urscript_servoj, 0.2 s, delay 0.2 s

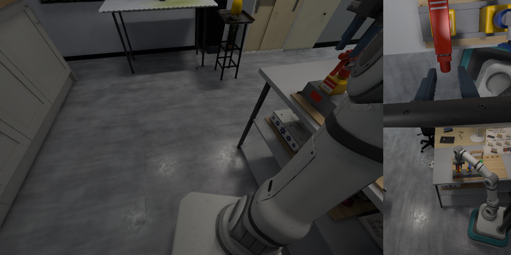R joints 29 9 70 0 101 44, 459 -218 999, 0 -1 -100, -95 -31 0, 33. Torso joints 154. Base. Camera -1 158 1179, 62 7 -78, 11 -99 0
servoj([0.4977, 0.1545, 1.2215, -0.0074, 1.7643, 0.7595])
rq_move(178)
set_torso([0.154])
set_base([0.000, 0.000, 0.0000])

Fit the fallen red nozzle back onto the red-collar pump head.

servoj([0.4608, -0.0872, 1.3489, -0.2376, 1.6533, 0.7516])
rq_move(116)
